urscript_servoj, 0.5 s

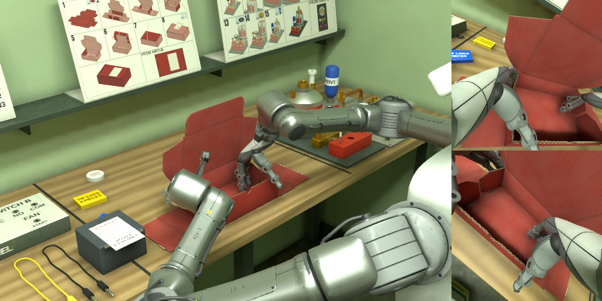R joints 70 40 -59 107 65 -93 67, 635 -70 839, -32 -6 -95, 94 13 -33, 104, tips 9 -10 133, 25 112 135, 7 114 136, -11 113 131. L joints 46 51 -47 116 45 -51 106, 679 83 854, 5 -81 -58, -96 -20 20, 104, tips 6 35 118, 24 -138 116, 6 -140 115, -12 -134 116. Torso joints 563. Base. Camera -261 893 1573, 66 -62 -43, -69 -72 -2
servoj([1.2272, 0.7004, -1.0324, 1.8642, 1.1324, -1.6280, 1.1680]) # right
rq_move(0) # right
set_thumb([0.009, -0.010, 0.133]) # right
set_index([0.025, 0.112, 0.135]) # right
set_middle([0.007, 0.114, 0.136]) # right
set_ring([-0.011, 0.113, 0.131]) # right
servoj([0.7970, 0.8863, -0.8210, 2.0163, 0.7901, -0.8903, 1.8519]) # left
rq_move(0) # left
set_thumb([0.006, 0.035, 0.118]) # left
set_index([0.024, -0.138, 0.116]) # left
set_middle([0.006, -0.140, 0.115]) # left
set_ring([-0.012, -0.134, 0.116]) # left
set_torso([0.563])
set_base([0.000, 0.000, 0.0000])

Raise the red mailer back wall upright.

servoj([1.2860, 0.7380, -0.9510, 1.9192, 1.1792, -1.6357, 1.1153]) # right
rq_move(26) # right
set_thumb([0.010, -0.001, 0.134]) # right
set_index([0.025, 0.105, 0.136]) # right
set_middle([0.007, 0.106, 0.136]) # right
set_ring([-0.011, 0.105, 0.131]) # right
servoj([0.7811, 0.8735, -0.8278, 2.0143, 0.7509, -0.8733, 1.8431]) # left
set_thumb([0.005, 0.029, 0.121]) # left
set_index([0.025, -0.134, 0.118]) # left
set_middle([0.007, -0.137, 0.117]) # left
set_ring([-0.012, -0.134, 0.117]) # left
